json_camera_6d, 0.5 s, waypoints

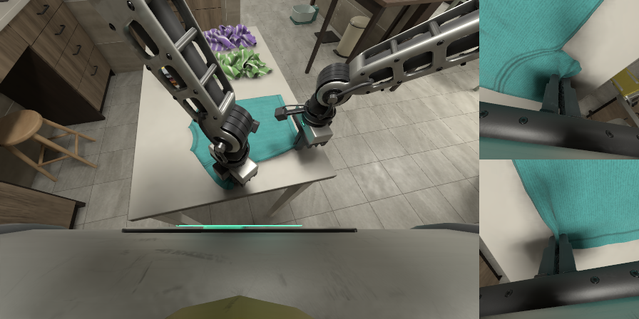R 180 -44 491, 0 47 88, -21 -86 46, 3. L -15 47 442, 0 46 89, 69 64 -34, 4. Base. Head 0 62. Camera 1268, 0 -47 -88
{"right": {"position": [0.180, -0.044, 0.491], "rotation": [-0.978, 0.184, -0.101, -0.209, -0.864, 0.459], "gripper": 0.003}, "left": {"position": [-0.015, 0.047, 0.442], "rotation": [0.722, -0.612, 0.321, 0.691, 0.640, -0.336], "gripper": 0.004}, "base": [0.000, 0.000, 0.000], "head": [-0.001, 1.083]}

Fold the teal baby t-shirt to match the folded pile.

{"right": {"position": [0.182, -0.037, 0.478], "rotation": [-0.978, 0.184, -0.099, -0.209, -0.862, 0.461], "gripper": 0.000}, "left": {"position": [-0.013, 0.055, 0.430], "rotation": [0.723, -0.611, 0.323, 0.691, 0.639, -0.339], "gripper": 0.006}, "base": [0.000, 0.000, 0.000], "head": [-0.001, 1.082]}
